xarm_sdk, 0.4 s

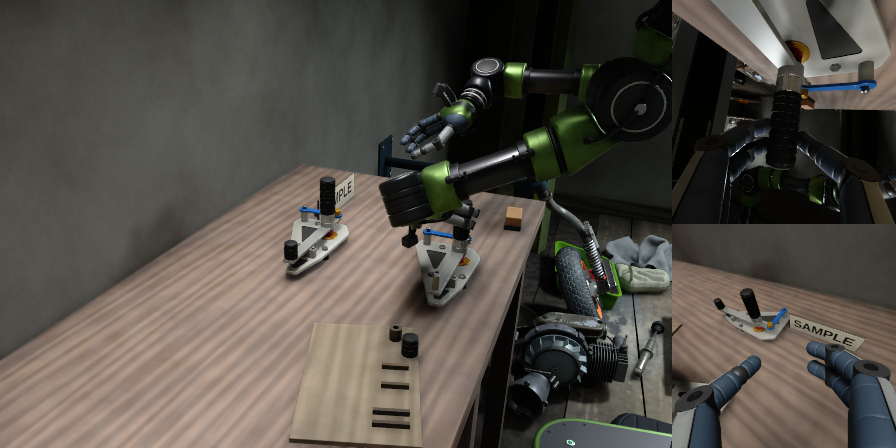R 578 -134 177, 75 33 -57, 40 -91 0, 49, tips 0 -34 145, 12 33 146, -12 33 146. L 455 67 121, -58 -69 -43, 78 -63 -3, 22, tips 0 19 144, 12 -20 146, -12 -20 147. Base. Camera 396 1188 596, 24 -88 -41, -97 -26 0
right.set_servo_cartesian([578.5, -133.6, 177.2, -180.0, -54.9, 23.8])
right.set_gripper_position(332)
right.move_thumb(0.0, -33.8, 145.1)
right.move_index(11.5, 32.5, 146.5)
right.move_middle(-11.5, 32.8, 146.3)
left.set_servo_cartesian([455.0, 66.5, 121.5, -175.9, 64.3, 54.7])
left.set_gripper_position(148)
left.move_thumb(0.0, 19.2, 143.5)
left.move_index(11.5, -19.9, 146.4)
left.move_middle(-11.5, -19.9, 146.7)
base.move(0.0, 0.0, 0.0)

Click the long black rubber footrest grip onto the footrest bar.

right.set_servo_cartesian([577.3, -133.7, 178.0, -180.0, -55.0, 23.8])
right.set_gripper_position(336)
right.move_thumb(0.0, -34.3, 145.0)
right.move_index(11.5, 32.8, 146.5)
right.move_middle(-11.5, 33.1, 146.2)
left.set_servo_cartesian([455.0, 66.4, 126.2, -176.2, 64.5, 54.4])
left.set_gripper_position(54)
left.move_thumb(0.0, 11.3, 141.1)
left.move_index(11.5, -12.8, 144.4)
left.move_middle(-11.5, -12.8, 144.7)
